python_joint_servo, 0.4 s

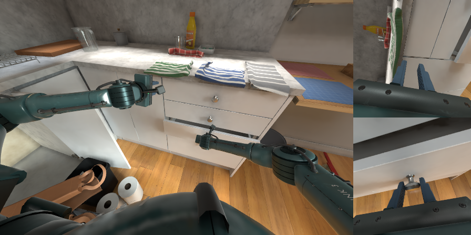R joints 63 9 -107 58 27 -50 94, 609 -66 518, 65 -7 -76, -11 -99 -1, 34. L joints 83 61 -85 126 19 -62 -12, 556 207 894, 94 -10 -34, -34 4 -94, 26. Torso joints 207. Base. Head 12 42. Camera 112 17 1142, 73 15 -67, 21 -98 0
right.servo_j([1.098, 0.150, -1.874, 1.018, 0.463, -0.879, 1.649])
right.gripper.move(0.034)
left.servo_j([1.441, 1.064, -1.486, 2.205, 0.335, -1.077, -0.216])
left.gripper.move(0.026)
torso.move(0.207)
base.move(0.000, 0.000, 0.000)
head.move(0.209, 0.733)

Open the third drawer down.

right.servo_j([1.076, 0.219, -1.872, 1.227, 0.380, -1.011, 1.745])
right.gripper.move(0.000)
left.servo_j([1.441, 1.064, -1.486, 2.207, 0.335, -1.079, -0.216])
head.move(0.211, 0.733)
